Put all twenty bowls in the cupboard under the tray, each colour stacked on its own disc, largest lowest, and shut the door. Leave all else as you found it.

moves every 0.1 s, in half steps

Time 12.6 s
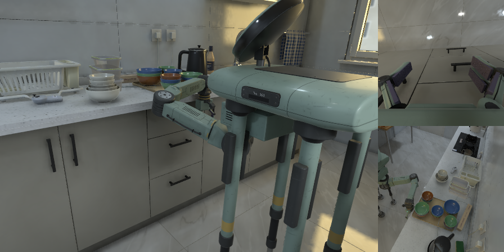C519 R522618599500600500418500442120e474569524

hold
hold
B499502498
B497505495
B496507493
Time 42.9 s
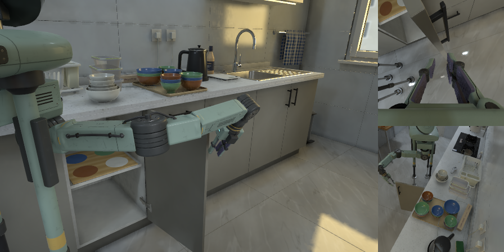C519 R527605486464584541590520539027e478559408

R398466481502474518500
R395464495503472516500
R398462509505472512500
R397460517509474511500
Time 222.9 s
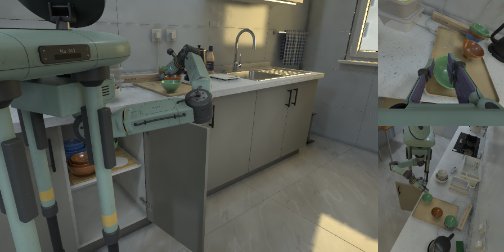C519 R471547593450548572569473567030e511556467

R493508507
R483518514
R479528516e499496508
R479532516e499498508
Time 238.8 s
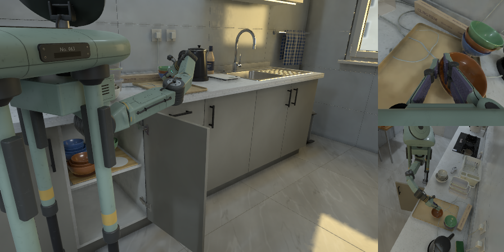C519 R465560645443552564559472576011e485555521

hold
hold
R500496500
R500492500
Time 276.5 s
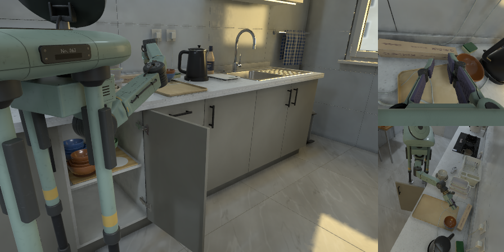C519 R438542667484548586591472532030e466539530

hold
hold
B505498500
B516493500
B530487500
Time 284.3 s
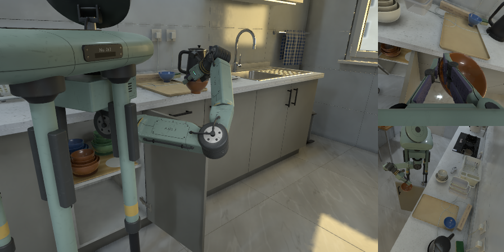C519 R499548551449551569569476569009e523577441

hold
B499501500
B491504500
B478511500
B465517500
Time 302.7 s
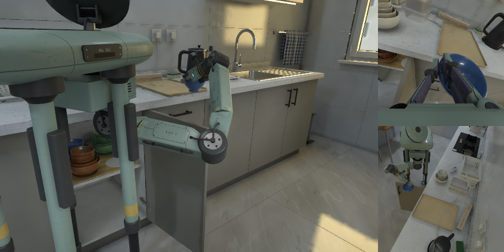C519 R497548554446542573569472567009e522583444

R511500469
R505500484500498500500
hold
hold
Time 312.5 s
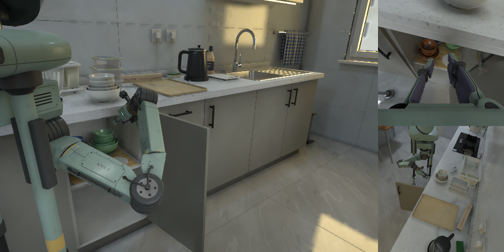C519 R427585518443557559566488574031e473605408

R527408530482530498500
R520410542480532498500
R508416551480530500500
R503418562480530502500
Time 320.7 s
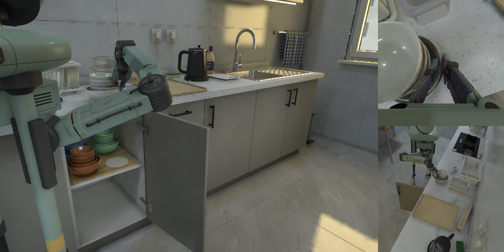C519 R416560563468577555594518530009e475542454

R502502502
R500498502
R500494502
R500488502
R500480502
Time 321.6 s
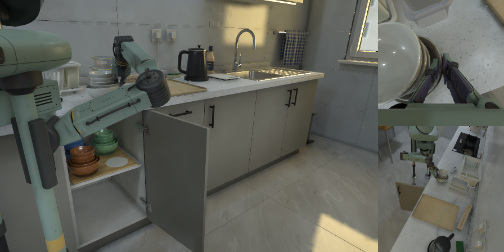C519 R416557564471579554595515529009e474538455

hold
hold
hold
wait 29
R502480496
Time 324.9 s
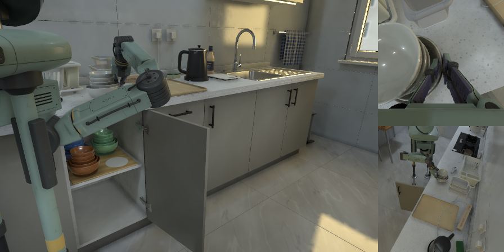C519 R416556564471579555595515529009e474538455

R505468492
R510466481501502506500
R520476472
R529480459
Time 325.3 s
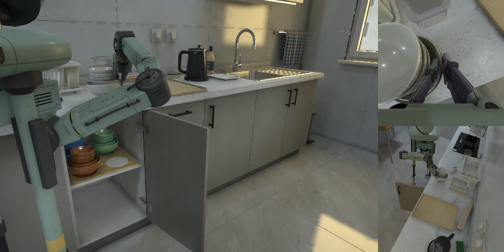C519 R419551559471578555595515528009e474537451

R538482447499502506500
R546486432498504504500
R552490423498506504500
R554496423499506506500
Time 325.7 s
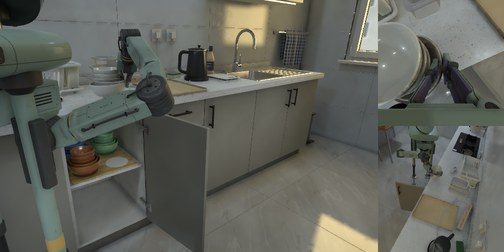C519 R428550547473578556595515526009e478540437

R554500423499506506500
R553504421
R553508421498506504500
R552516423498508504500
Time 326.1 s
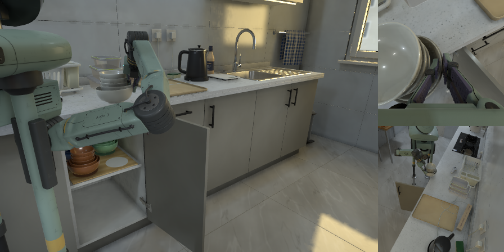C519 R439552530475578557596515522009e479547420

R552524425499508506500
R546532432499506506500
R543542438499506506500
R536550449
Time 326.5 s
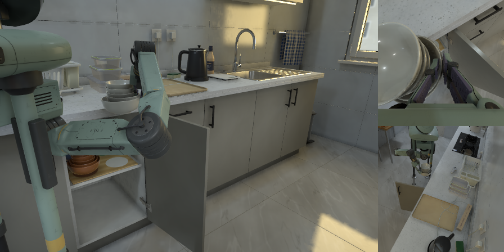C519 R451561514478578559597515517009e478558404

R528558457499504506500
R521568470
R512574481499504506500
R505582492
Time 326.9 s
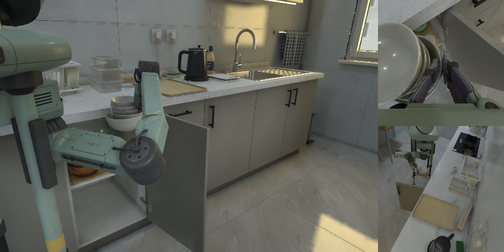C519 R455578509480578559598515514009e475571394

R500584500
R495586508499502506500
R491586513
R488582519
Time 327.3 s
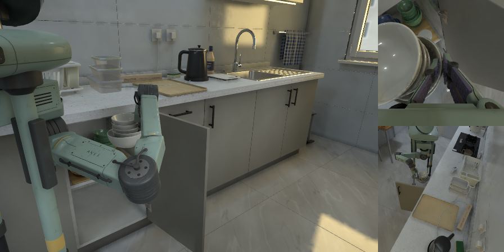C519 R454598512481578559598515512009e473583392

R486582523499500506500
R480580526
R479578530499502506500
R477576536
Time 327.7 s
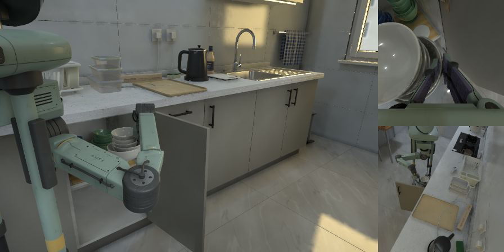C519 R450617518482578559598515511009e473592395

R473572540499502506500
R468566547
R464560553501502506500
R463554559501504508500
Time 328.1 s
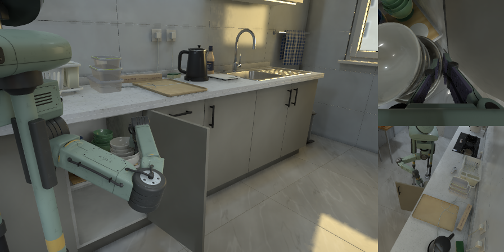C519 R443632530483578560599515508009e474599404

R460546566501506508500
R458536568501506506500
R456530572501504506500
R454526576503504506500
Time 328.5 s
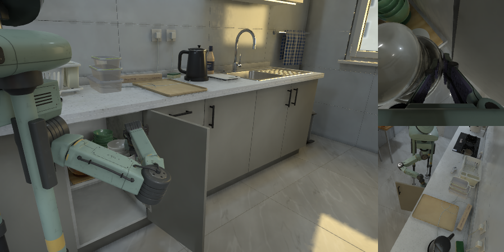C519 R434642545486578561599515504009e476606422

R454522576503504506500
R452518574503504506500
R454514574505502506500
R460508570505502506500
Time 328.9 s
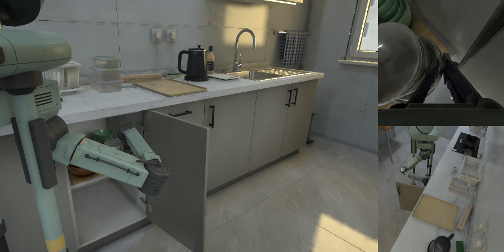C519 R426647560487577562599515501009e473611441

R465504561
R470500551500502504500
R476498542500502502500
R485498531500500502500
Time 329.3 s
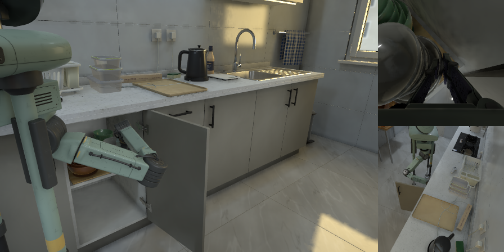C519 R419650571490577562599514499009e470612454

R490500521498500502500
R495504510
R496508504
R500504500
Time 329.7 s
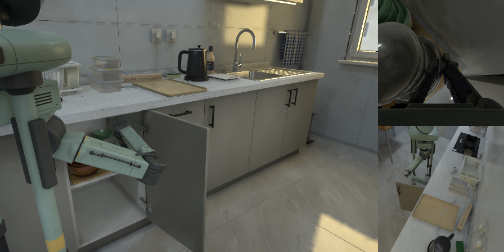C519 R418652574490578562599514500009e468612458

hold
hold
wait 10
R498498500
R498500500498500502511
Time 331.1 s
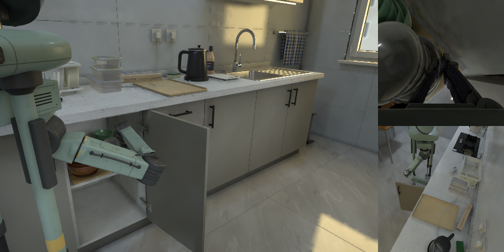C519 R418652574490578562599514499009e468613458

hold
hold
hold
hold
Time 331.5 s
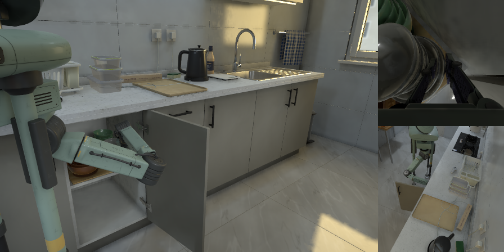C519 R418652574489578561599515499020e468613458

hold
R501488488
R506474475502500500500
R515464465506500503500
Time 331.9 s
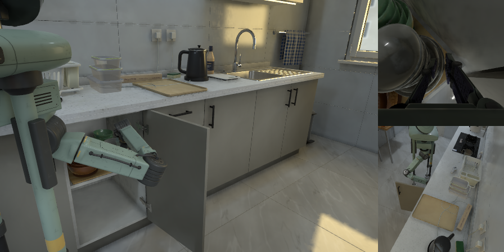C519 R419648571489577562599515500020e469612456

R524468456513498507500
R538482449521498510500
R551492443527498514500
R557498443531498515500
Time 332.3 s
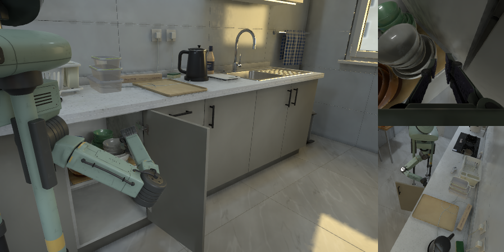C519 R428645559482565574597523504020e470617434

R561500442532498517500
R559494445527498516500e488488383
R555482445521496512500e502458407
R548464448511494507500
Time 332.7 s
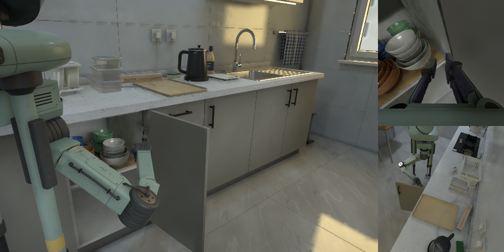C519 R440642547475547584594531511020e467616408

R536452455502492502500
R525450466498490498500
R516456477496492498500
R507470489496494498500
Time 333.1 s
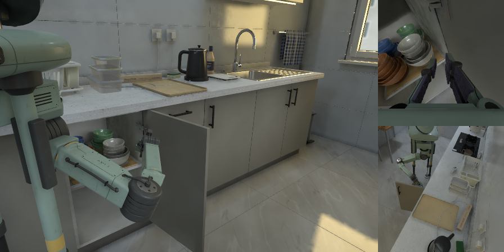C519 R445632540471549582594531516020e471603400

R503486494
R502494498
hold
hold
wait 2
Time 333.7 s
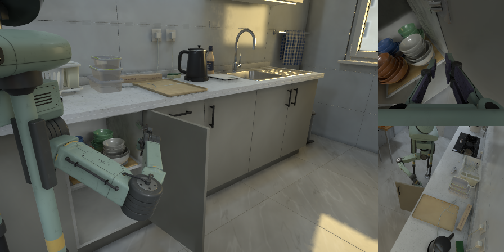C519 R446631540470549582594530516020e472601400

R502486496498496498500
R505470490496494496500
R511452483493492493500
R514440481491488491500
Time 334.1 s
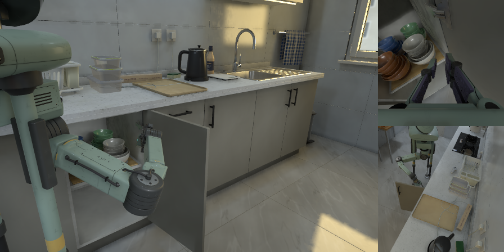C519 R447625538468552579594528519020e473596399

R518422478489482487500
R520412480487480485500
R525404482484476483500
R527402486484474481488
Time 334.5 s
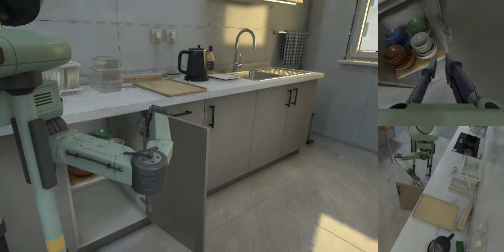C519 R451607533464563568593520530020e478580402

R529406489486474481500
R534410495488472481500
R536418499490472481500
R541422505490472479500
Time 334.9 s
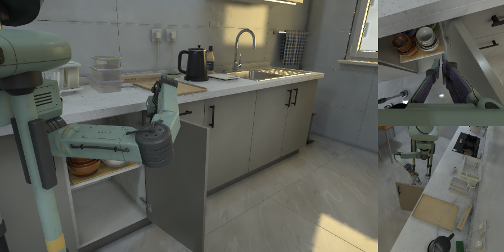C519 R458587532462574555588510547005e481566411

R547432510492472479500
R552446516492472479500
R556462523494474478500
R559478529496476480500
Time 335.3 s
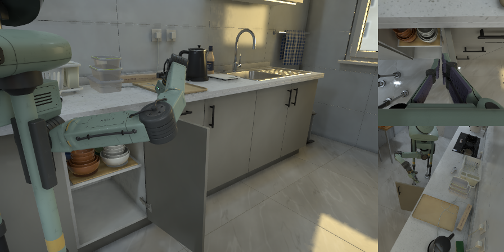C519 R469575535464583543577500564005e482555424

R563498533498476480500
R563514537498476480500
R555530533500480482500
R542544526501486486500
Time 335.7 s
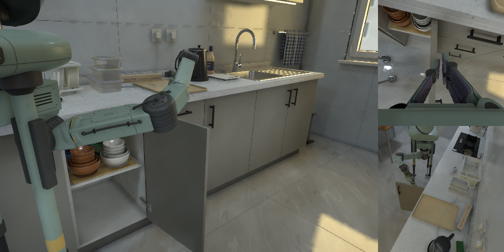C519 R482576542468588536563492577005e481553437

R532556517501490490500
R521562512499494494500
R511556507
R502546500500500498500
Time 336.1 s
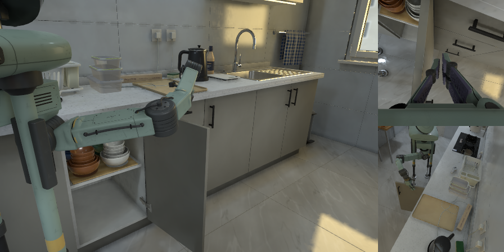C519 R486588545470589534559489580005e482559440

R491526485
R475508470
R464500457
R453500448
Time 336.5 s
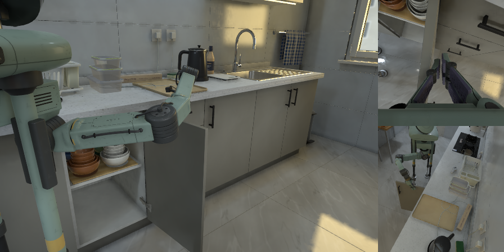C519 R482592540471589534559488580005e483561433

R442500439
R435502441502500504500
R425508446505500510500
R420514453507500515500
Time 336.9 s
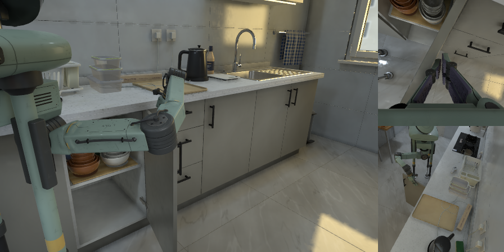C519 R468593527470588536560488579004e482564418

R416522463510500523500
R417528473513502529500
R416532483515504531500
R417536491517504533500
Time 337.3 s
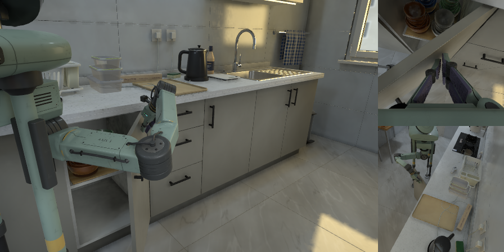C519 R450598521455577545563492577005e479578407

R419534497517504533500
R426532504517504531500e475578472
R431526510516504527500e474572482
R437526514514504523500
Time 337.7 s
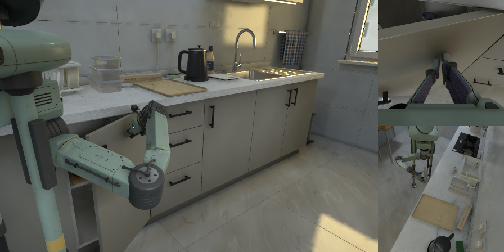C519 R434605521441558556567497574005e474596401

R441524517512502519500
R447518519509502515500
R450514520509502513500
R456512522507502509500
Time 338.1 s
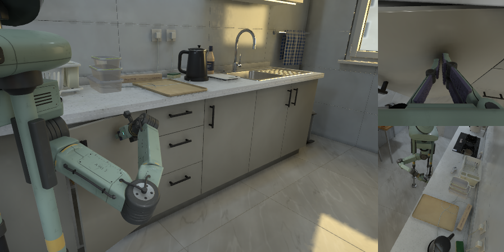C519 R422609525436545562569499572005e470607401

R462510521505502506500
R468506521502502504500
R473502518
R477502516500500502500
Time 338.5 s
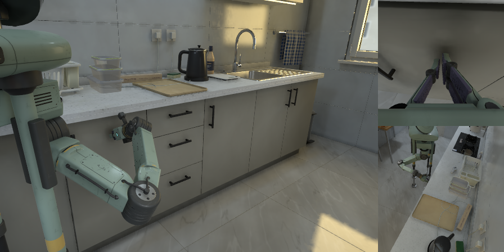C519 R414610530435542564570500571005e470610405

R485500513
R489500511
R495500506
hold
